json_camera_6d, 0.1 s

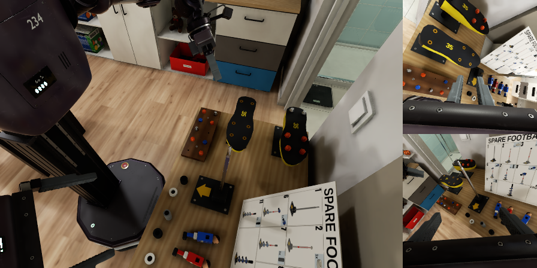R -166 127 320, 67 -6 74, 35 90 -25, 110. L 46 -173 605, 38 88 28, -3 31 -95, 24. Base. Camera 669, 0 -59 -81
{"right": {"position": [-0.166, 0.127, 0.320], "rotation": [0.648, -0.432, -0.628, 0.354, 0.900, -0.254], "gripper": 0.110}, "left": {"position": [0.046, -0.173, 0.605], "rotation": [0.925, -0.351, -0.143, -0.027, 0.315, -0.949], "gripper": 0.024}, "base": [0.000, 0.000, 0.000]}

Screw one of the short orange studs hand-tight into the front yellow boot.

{"right": {"position": [-0.165, 0.127, 0.321], "rotation": [0.649, -0.431, -0.627, 0.354, 0.900, -0.253], "gripper": 0.110}, "left": {"position": [0.037, -0.152, 0.607], "rotation": [0.910, -0.413, 0.034, 0.185, 0.331, -0.925], "gripper": 0.024}, "base": [0.000, 0.000, 0.000]}
